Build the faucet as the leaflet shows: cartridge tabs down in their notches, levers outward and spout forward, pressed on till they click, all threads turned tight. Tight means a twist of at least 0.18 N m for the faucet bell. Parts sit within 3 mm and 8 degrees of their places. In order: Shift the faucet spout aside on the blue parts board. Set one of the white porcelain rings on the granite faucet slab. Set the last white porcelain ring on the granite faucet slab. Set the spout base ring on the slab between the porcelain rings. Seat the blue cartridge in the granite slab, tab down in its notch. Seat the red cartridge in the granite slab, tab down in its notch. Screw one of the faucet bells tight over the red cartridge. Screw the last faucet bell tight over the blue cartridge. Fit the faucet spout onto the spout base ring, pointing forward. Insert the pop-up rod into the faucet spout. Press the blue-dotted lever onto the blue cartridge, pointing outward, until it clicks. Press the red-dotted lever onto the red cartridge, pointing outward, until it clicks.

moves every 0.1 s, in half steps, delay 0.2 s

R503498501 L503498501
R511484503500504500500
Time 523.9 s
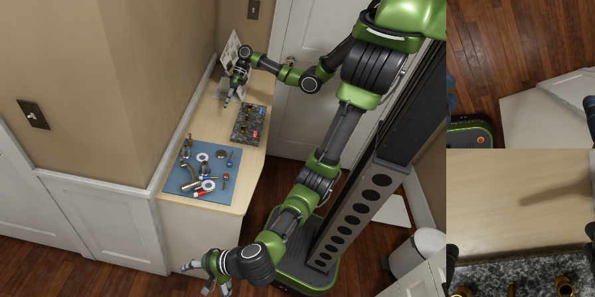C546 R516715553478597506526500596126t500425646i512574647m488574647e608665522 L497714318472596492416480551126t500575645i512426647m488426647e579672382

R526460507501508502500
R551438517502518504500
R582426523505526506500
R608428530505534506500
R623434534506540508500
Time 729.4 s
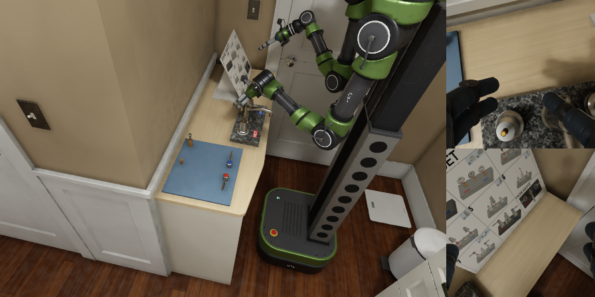C546 R572671616466577554585500553126t500425646i512574647m488574647e640667526 L526704525450584520550509586045t500532646i512470646m488469646e603667436

L381506424478522487500
L381508424478522487500
L381512424478522487500
L381516424478522487500
L383520428478524487500
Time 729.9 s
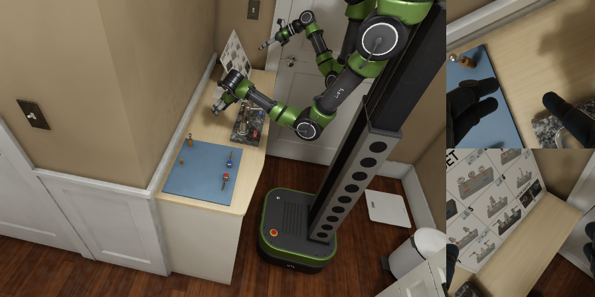C546 R572671616466577554585500553126t500425646i512574647m488574647e640667525 L504705511460590515563515576045t500532646i512470646m488469646e586664445

L386524429478522487500
L400530438481520488500
L424534451485516491500
L453530466488510495500
hold
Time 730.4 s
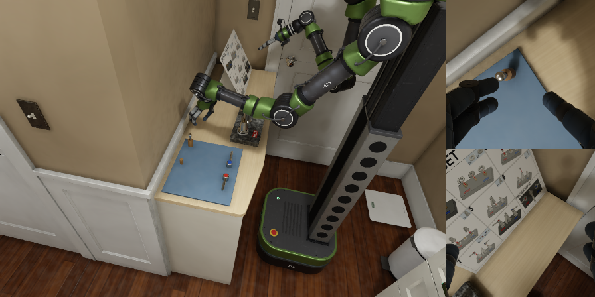C546 R572671616466577554585500553126t500425646i512574647m488574647e640667525 L481709497470595507576519563045t500532646i512470646m488469646e562653449

L492506492
L500500498
hold
hold
L498520500t500496500i500504500m500504500
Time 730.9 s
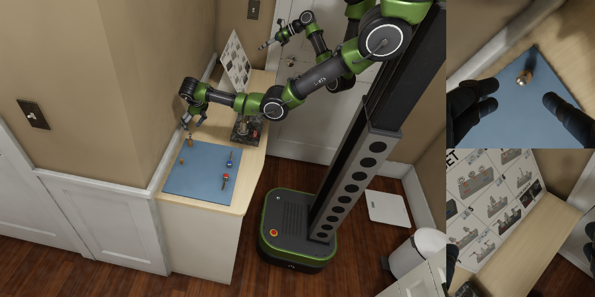C546 R572671616466577554585500553126t500425646i512574647m488574647e640667525 L472714492474596503580520557045t500532646i512470646m488469646e554648451

L494542501t500495500i500505500m500510500
L492560502t500495500m500505500
L490564500t500495500i500505500m500505500
L492556500t500495500i500504500m500503500
L496544499t500499500i500501500m500500501
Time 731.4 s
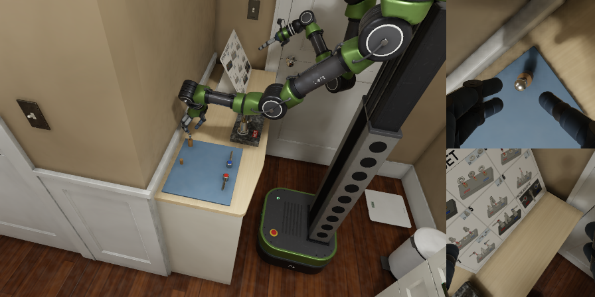C546 R572671616466577554585500553126t500425646i512574647m488574647e640667525 L471719492474596503580520557036t500527646i512474646m488476646e552646451

L498526499t500491497i500507498m500507498
Lt500499500i500502500m500502500
Lt500492498i500505499m500507498
L502500500t500502501i500499501m500498501
hold
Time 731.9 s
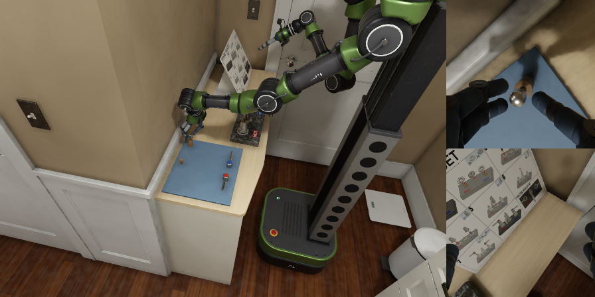C546 R572671616466577554585500553126t500425646i512574647m488574647e640667525 L470728492474596503580520557024t500520644i512479646m488480646e548642453

Lt500504501m500497501
hold
Lt500496500i500504500m500505500
hold
Li500504500m500505500
L503498497t500496500i500504500m500505500
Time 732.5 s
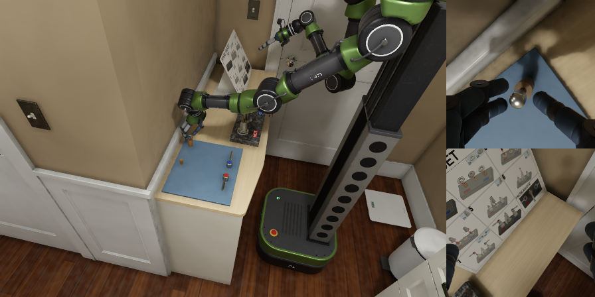C546 R572671616466577554585500553126t500425646i512574647m488574647e640667525 L470728492473596503580520557024t500521645i512480646m488480647e547642453

Lt500496500i500504500m500505500
Lt500496500i500504500m500505500
Lt500496500i500504500m500505500
Lt500501500i500504500m500500499
Li500505500m500500499
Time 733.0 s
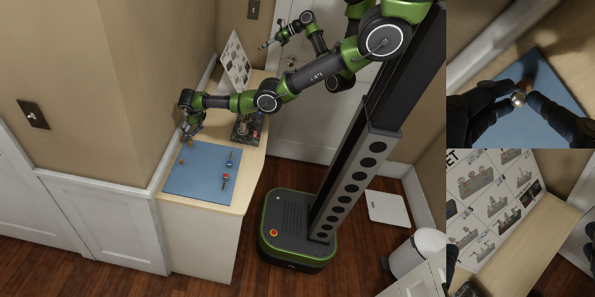C546 R572671616466577554585500553126t500425646i512574647m488574647e640667525 L470728492473596503580520557012t500515645i512485646m488487647e548642453

Li500502500
Lt500495498i500501499m500505499
Lt500490497i500503498m500508498
Lt500492497i500502498m500506498
Lt500493498i500504499m500507498
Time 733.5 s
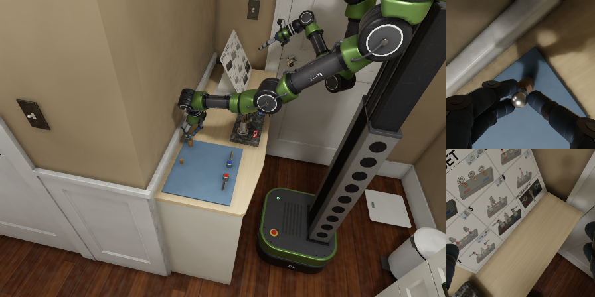C546 R572671616466577554585500553126t500425646i512574647m488574647e640667525 L470728492473596503580520557010t500515645i512489647m488488646e548642453

hold
Li500505498
Lt500493497m500508497
hold
L502494500t500492497
L502474500
L502452500m500508497
L504426501
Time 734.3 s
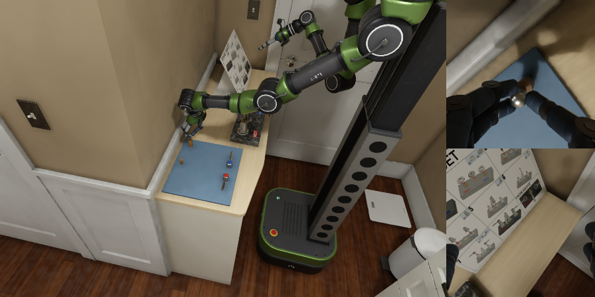C546 R572671616466577554585500553126t500425646i512574647m488574647e640667525 L470728492473596503580520557007t500513645i512490646m488489647e548642453

L511410503t500492497i500505498m500509496
L531404519500496500500
L557404540500492500500t500490496i500506498m500510496
L582416558500488500500
L600430570500486500500
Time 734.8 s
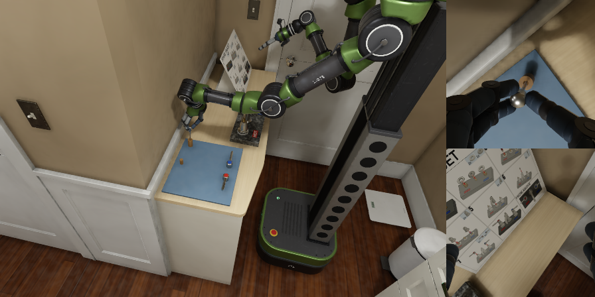C546 R572671616466577554585500553126t500425646i512574647m488574647e640667525 L471715493473596503579520557007t500513645i512490646m488489647e553646452

L610446578500484500500
L615456581500484500500
L615466583502484500500
L616470585502486500500
L617476585502486500500
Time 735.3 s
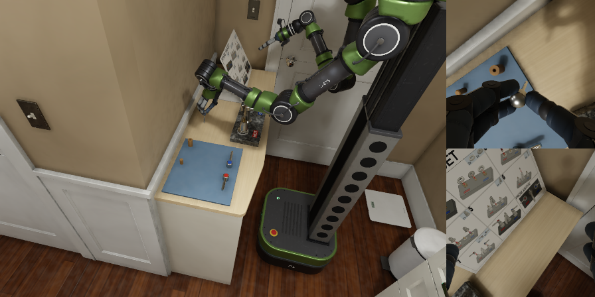C546 R572671616466577554585500553126t500425646i512574647m488574647e640667525 L489701507473596500573521565006t500513645i512490646m488489647e567655454

L617480585500486500500
L617484585500484500500
L617486585500484500500
L617490585502486500500
L613496582502486500500
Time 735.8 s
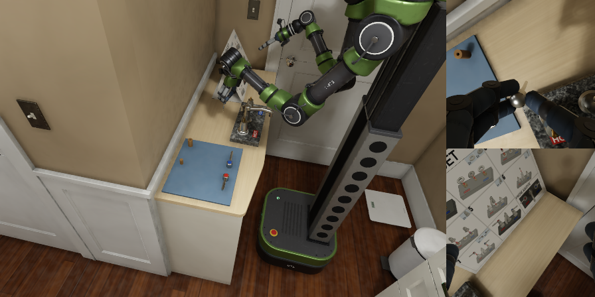C546 R572671616466577554585500553126t500425646i512574647m488574647e640667525 L512697524473596497566521572006t500513645i512490646m488489647e579659457

L597502569501488498500
L577508553
L547506532
L524504515500498500500
hold
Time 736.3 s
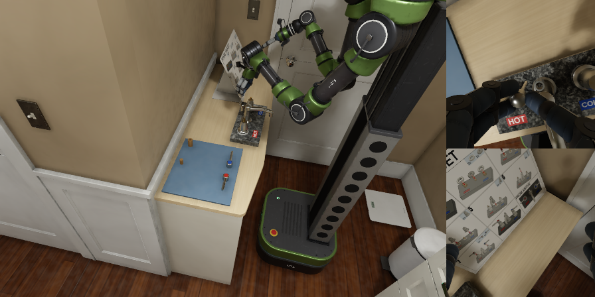C546 R572671616466577554585500553126t500425646i512574647m488574647e640667525 L531696538473596495560521577006t500513645i512490646m488489647e586660461

hold
L501498498502500500500
hold
hold
hold
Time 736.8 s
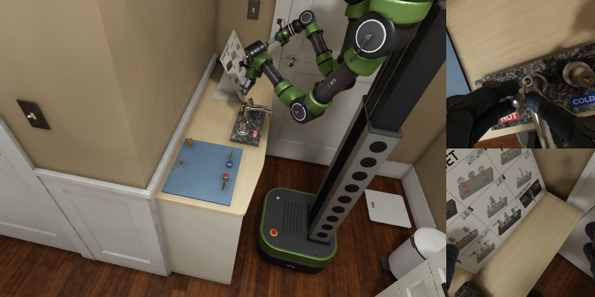C546 R572671616466577554585500553126t500425646i512574647m488574647e640667525 L535697541474596494559521578006t500513645i512490646m488489647e587660462

L497504497499500494500
L495510497498500490500
L495518497497500488500t500491497i500505498
L499524496
L501536496
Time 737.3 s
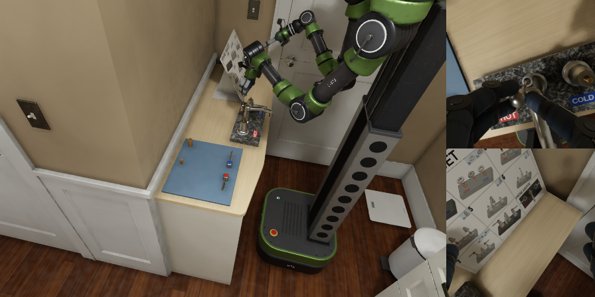C546 R572671616466577554585500553126t500425646i512574647m488574647e640667525 L535698541476597494559519578006t500513645i512490646m488489647e586660462

L501548496
L501560498
L501566498
L501562498
L503550497
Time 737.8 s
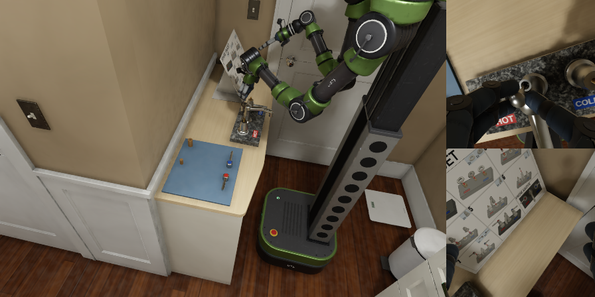C546 R572671616466577554585500553126t500425646i512574647m488574647e640667525 L534707541479598494560518578006t500513645i512490646m488489647e586659462

L503532497
Lm500511495
L501504498
hold
hold
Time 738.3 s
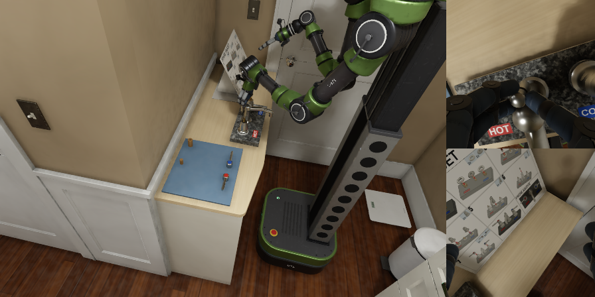C546 R572671616466577554585500553126t500425646i512574647m488574647e640667525 L534715541479598494560518578006t500513645i512490646m488489646e586660461

Lt500496498i500502499m500505498
Lt500499500i500501500m500500501
Lt500501500i500498500m500498500
Lt500503500i500497500m500497500
Lt500504500i500496500m500497499
Lt500509500i500491500m500491500
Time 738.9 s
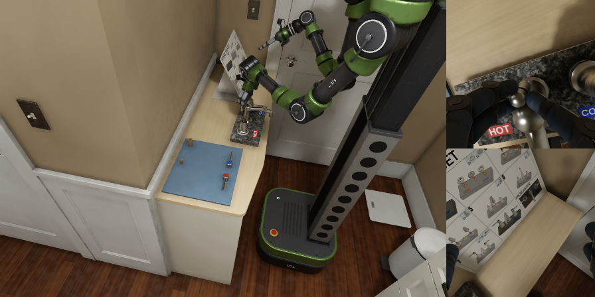C546 R572671616466577554585500553126t500425646i512574647m488574647e640667525 L534715541479598494560518578009t500514645i512489646m488487647e586660461

Lt500514500i500484500m500485500
hold
hold
hold
hold
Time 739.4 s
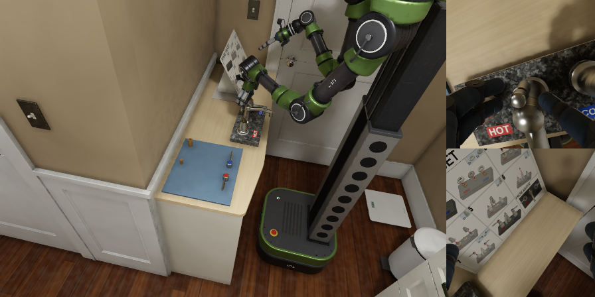C546 R572671616466577554585500553126t500425646i512574647m488574647e640667525 L534715541479598494560518578036t500527645i512475646m488475647e586660461

hold
L501486498
L501462498
L499440486500502500500
L495426462502504501500
L491438428503510505500
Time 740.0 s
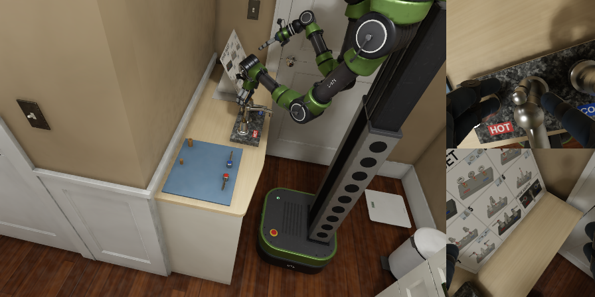C546 R572671616466577554585500553126t500425646i512574647m488574647e640667525 L534713541479598494560518578042t500530645i512471646m488471647e586660461

L486464392508516508500
L484492368509522512500
L481510354511524512500
L482518352514524513500
L481524354513524511500
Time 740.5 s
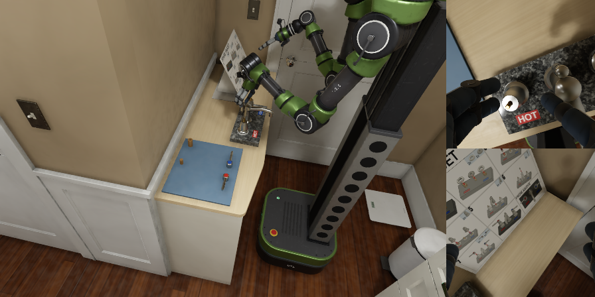C546 R572671616466577554585500553126t500425646i512574647m488574647e640667525 L532703528476597499565517574042t500530645i512471646m488471647e590664451

L481528356513526511500
L481532356513526511500
L481536356515526511500
L481540356515524511500
L480544359515524511500
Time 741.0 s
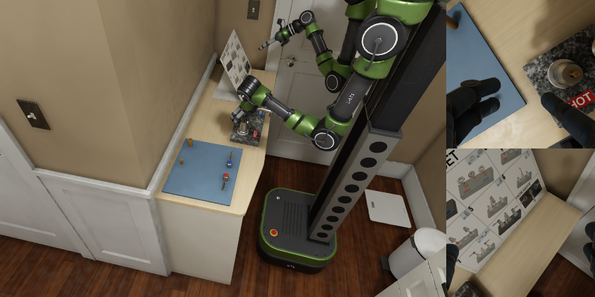C546 R572671616466577554585500553126t500425646i512574647m488574647e640667526 L528708499469594513576516563042t500530645i512471646m488471647e603667435

L480548361515524511500
L479554365515526509500
L481562373515526509500
L484566393512522507500
L487564421510516506500
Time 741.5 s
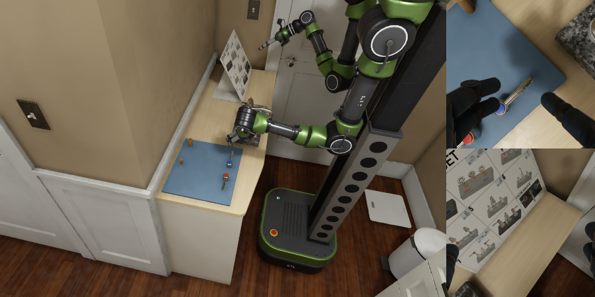C546 R572671616466577554585500553126t500425646i512574647m488574647e640667526 L523718469467589531585515550042t500530645i512471646m488471647e612668430

L492550450507510502500
L496532476502506501500
hold
hold
hold
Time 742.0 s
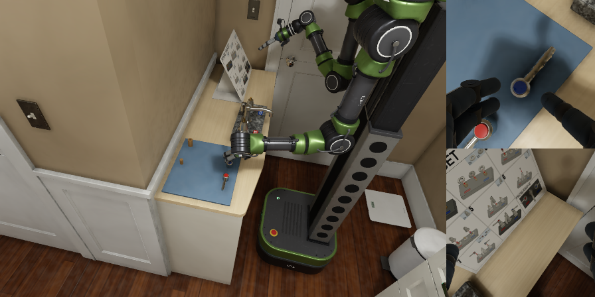C546 R572671616466577554585500553126t500425646i512574647m488574647e640667526 L521728457467586539589514542042t500530645i512471646m488471647e609668431

L502498500
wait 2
L497520503
L494540508
L488558511
L489560513500502500500
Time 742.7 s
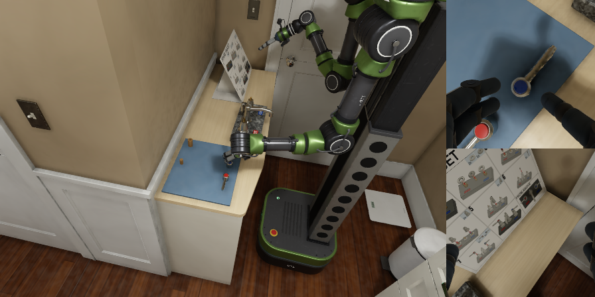C546 R572671616466577554585500553126t500425646i512574647m488574647e640667526 L521729457467586539590515542042t500530645i512471646m488471647e609668431

L490554511
L494544508
L497528505
hold
hold
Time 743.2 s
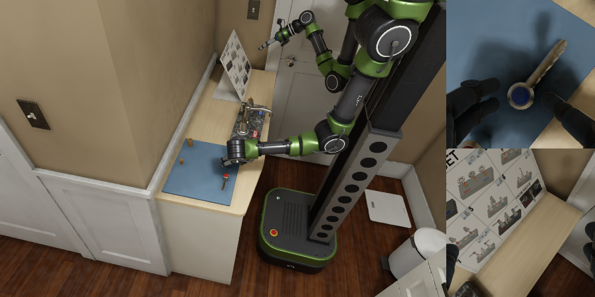C546 R572671616466577554585500553126t500425646i512574647m488574647e640667526 L518740459468586539590515541042t500530645i512471646m488471647e604668431

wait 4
L500500500
hold
hold
L502500501
hold
hold
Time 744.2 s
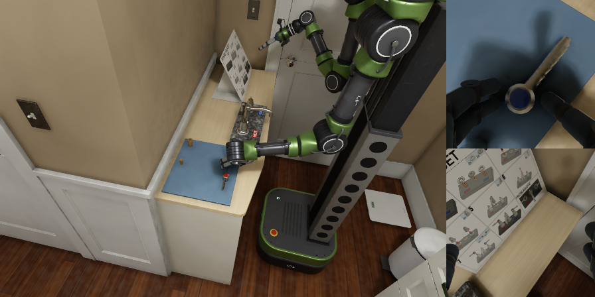C546 R572671616466577554585500553126t500425646i512574647m488574647e640667526 L518742459468586539590515541042t500530645i512471646m488471647e603667431

Lt500501501
Lt500497500i500503500m500504500
Lt500489500i500511500m500512500
Lt500488500i500511500m500512500
Lt500488500i500511500m500512500
Lt500498500m500505500
Lt500487495i500510497m500511496
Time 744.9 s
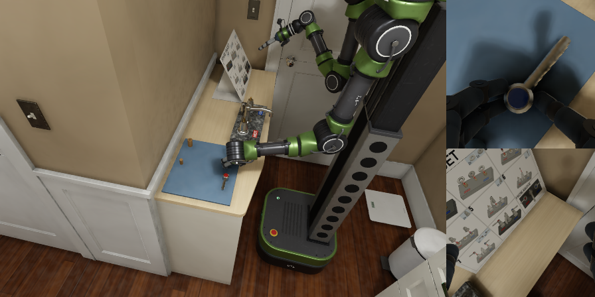C546 R572671616466577554585500553126t500425646i512574647m488574647e640667526 L518742460468586539590515541024t500521646i512479647m488481647e603668431

Lt500473486i500520491m500521490
Lt500463476i500529485m500529484
Lt500465478m500529485
Lt500465479i500529486m500530485
Lt500466480i500530485
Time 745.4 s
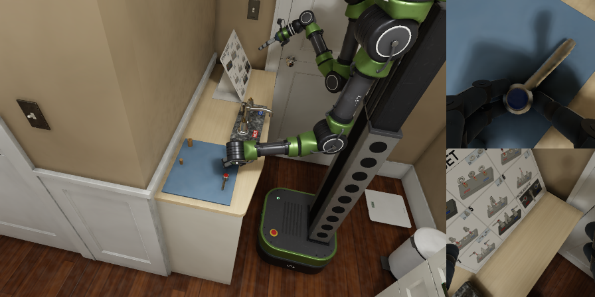C546 R572671616466577554585500553126t500425646i512574647m488574647e640667526 L518742460468586539590515541019t500517644i512481646m488482646e603668431

Lm500531485
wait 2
L501476498
L502450500
L503414505499498504500
L506392515498496507500
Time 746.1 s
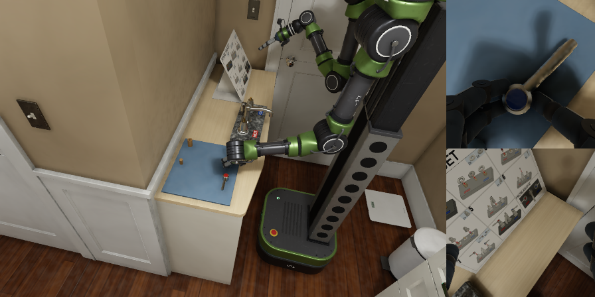C546 R572671616466577554585500553126t500425646i512574647m488574647e640667526 L518741460468586539590515541018t500517644i512481646m488482646e603668431

L516380539497494513500
L525382568496492515500
L534398597496492517500
L538414614496492517500
L539432626496494515500t500467481m500531484
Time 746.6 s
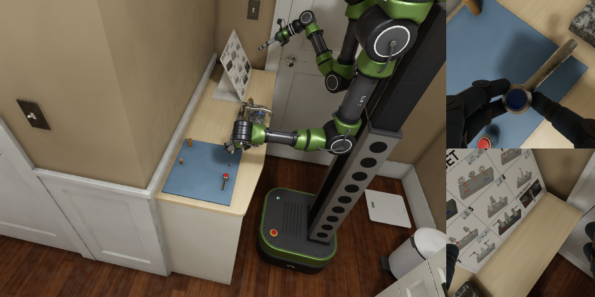C546 R572671616466577554585500553126t500425646i512574647m488574647e640667525 L520720466461585536587522544018t500517644i512481646m488482646e611668431

L541444632497496513500
L544456637498498511500
L544466639
L545472641
L543478644
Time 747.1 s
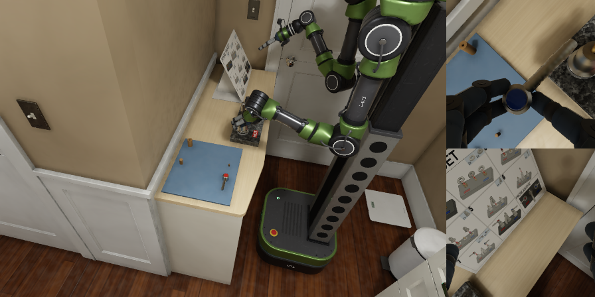C546 R572671616466577554585500553126t500425646i512574647m488574647e640667526 L527708491452582531583532546018t500517644i512481646m488482646e616667427

L543482644502504500500
L543488644503506497500
L543492644503508495500
L543496644504508491500
L541500644505510488500
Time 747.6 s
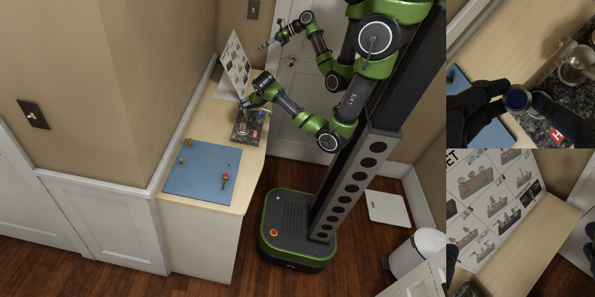C546 R572671616466577554585500553126t500425646i512574647m488574647e640667526 L535704520452582532583532545018t500517644i512481646m488482646e608668432

L543504642505510486500
L540510638506512484500t500467482i500531484
L539516633506514482500
L533524609506512482500
L524528581506510484500
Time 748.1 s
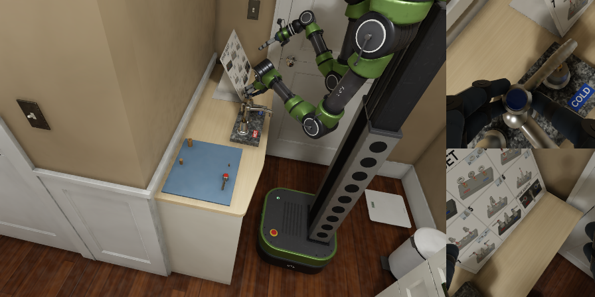C546 R572671616466577554585500553126t500425646i512574647m488574647e640667526 L543705548461584537588524541018t500517644i512481646m488482646e598666447

L515522546
hold
hold
hold
hold
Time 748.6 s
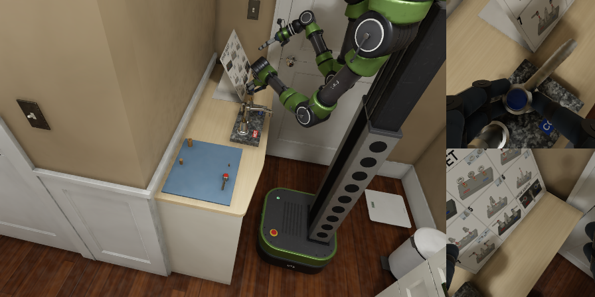C546 R572671616466577554585500553126t500425646i512574647m488574647e640667525 L547710562469586541592515536018t500517644i512482646m488482646e592662458

hold
L500506500496496499500
L500512500491490496500
L500520500486486495500
L502524500486484493500
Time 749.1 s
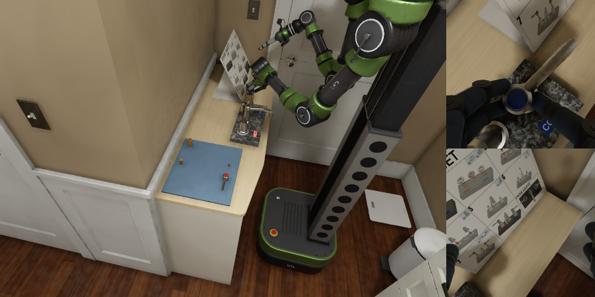C546 R572671616466577554585500553126t500425646i512574647m488574647e640667525 L547710562470586540592515537018t500517644i512482646m488482646e592662458

L502526500488486495500
L502526500
L501528498
L501528496
L501520496
